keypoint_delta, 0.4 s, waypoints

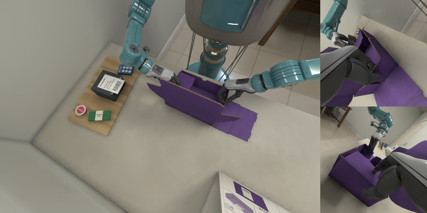R -7 575 324, 29 95 -15, 85 -32 -42, 33, tips 15 14 125, 15 80 125, 6 44 74. L 222 595 255, -17 94 -30, 87 1 -49, 0, tips 15 -40 124, 20 -53 126, 5 -52 124. Base. Camera 657, -10 93 37, 99 10 0

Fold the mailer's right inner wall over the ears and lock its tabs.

R500502500503498500495501503t500500500i500497500m500500500 L491505497503501501503502501t502482493i499514494m500503498 B500500500
